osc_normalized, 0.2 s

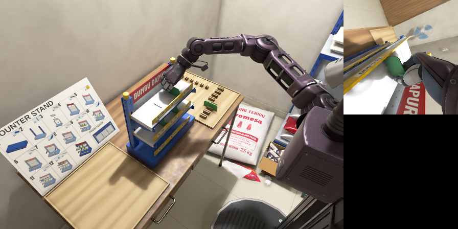R 610 -66 274, 45 3 -89, -5 100 1, 0, tips 13 32 104, 18 44 106, 4 43 104, -10 41 103, -23 40 92. Base. Camera 216 550 873, 36 -60 -72, -85 -52 0

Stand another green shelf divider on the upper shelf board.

[0.008, -0.003, -0.017, -0.003, 0.026, -0.003, 0.99, 0.001, -0.010, 0.004, -0.002, 0.006, 0.004, 0.000, 0.006, 0.009, 0.000, 0.000, 0.000, 0.000, 0.000, 0.000, 0.000, 0.000, 0.000]
